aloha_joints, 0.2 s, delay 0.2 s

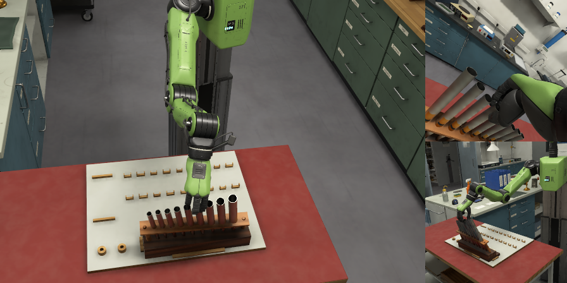R joints 53 21 67 -86 12, 687 -388 1165, -4 -8 -100, 89 -45 0, 14, tips 15 29 125, 25 57 126, 7 59 126, -10 40 60. Torso joints 867. Base. Camera 1409 -763 2167, -64 36 -68, 43 90 6
[0.919, 0.362, 1.169, -1.499, 0.215, 0.15, 0.015, 0.029, 0.125, 0.025, 0.057, 0.126, 0.007, 0.059, 0.126, -0.010, 0.040, 0.060, 0.867, 0.000, 0.000, 0.000]

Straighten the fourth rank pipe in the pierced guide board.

[0.900, 0.355, 1.215, -1.522, 0.152, 0.00, 0.015, 0.038, 0.123, 0.024, 0.053, 0.124, 0.007, 0.055, 0.124, -0.010, 0.041, 0.060, 0.867, 0.000, 0.000, 0.000]
